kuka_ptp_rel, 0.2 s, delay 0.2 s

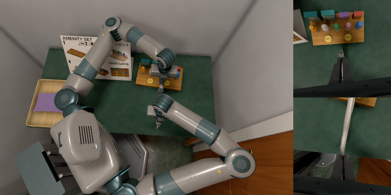R joints 104 22 -86 132 -74 89 61, 387 -46 200, 0 0 -100, 75 -66 0, 5. L joints 94 32 -79 113 -82 100 131, 532 119 200, 1 0 -100, 76 -65 0, 5. Torso joints 625. Base. Camera 201 -185 1161, 20 27 -94, 81 -59 0

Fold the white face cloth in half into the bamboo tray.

R: PTP_REL {A1 0.52, A2 -2.37, A3 0.13, A4 0.31, A5 0.24, A6 -0.82, A7 2.59}
R: GRIP(4.3)
L: PTP_REL {A1 0.00, A2 1.84, A3 0.36, A4 2.61, A5 0.66, A6 -0.02, A7 0.82}
L: GRIP(4.7)
